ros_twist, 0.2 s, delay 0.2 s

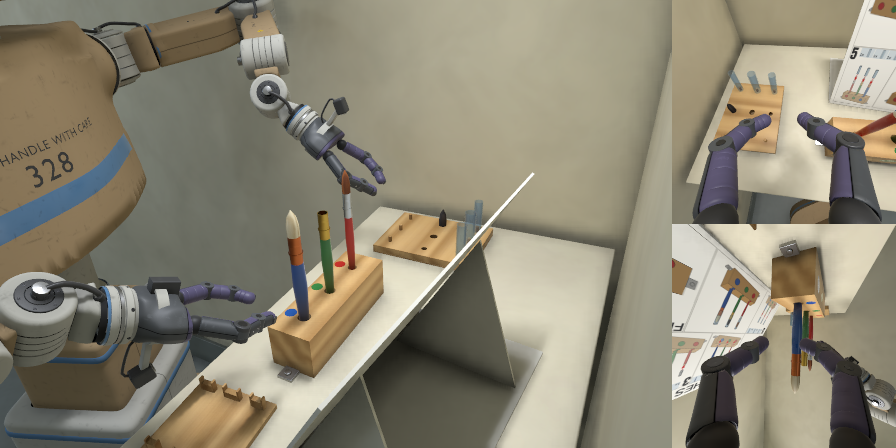R 401 -180 137, 68 61 -41, -67 74 0, 36, tips 0 -26 146, 0 26 147. L 533 150 158, 75 -22 -62, -28 -96 0, 30, tips 0 24 146, 0 -23 146. Base. Camera 588 -657 509, -14 87 -47, 99 12 -7

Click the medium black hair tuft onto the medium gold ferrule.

right_twist: {linear: {x: 0.000, y: 0.000, z: 0.000}, angular: {x: 0.00, y: 0.00, z: 0.00}}
right_gripper: {position: 0.036}
right_thumb: {thumb_x: 0.000, thumb_y: 0.000, thumb_z: 0.000}
right_index: {index_x: 0.000, index_y: 0.000, index_z: 0.000}
left_twist: {linear: {x: 0.161, y: 0.155, z: -0.120}, angular: {x: 0.01, y: -0.03, z: 0.57}}
left_gripper: {position: 0.030}
left_thumb: {thumb_x: 0.000, thumb_y: 0.000, thumb_z: 0.000}
left_index: {index_x: 0.000, index_y: 0.000, index_z: 0.000}
cmd_vel: {linear: {x: 0.000, y: 0.000}, angular: {z: 0.00}}
